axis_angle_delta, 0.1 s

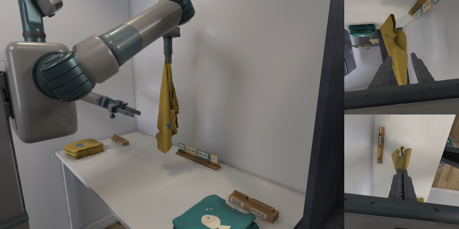R 632 8 597, 0 0 -100, -100 -1 0, 3. L 582 268 293, 30 -93 -21, 95 30 -1, 50. Base. Camera -114 -859 582, 64 73 -22, 75 -66 -2

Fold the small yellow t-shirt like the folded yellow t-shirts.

right position: 0.0 0.0 0.0; gripper: 0.1
left position: 0.0 0.0 0.0
base: 0.0 0.0 0.0
